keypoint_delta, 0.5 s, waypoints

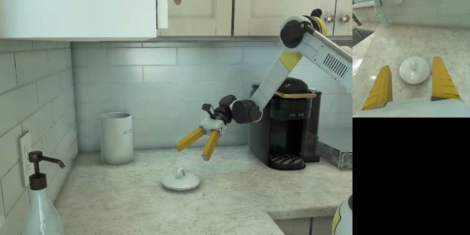R 46 383 1145, -63 54 -56, -67 0 75, 111. Camera 487, 0 21 98, 100 1 0

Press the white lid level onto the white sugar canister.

R460547491500500523544500436
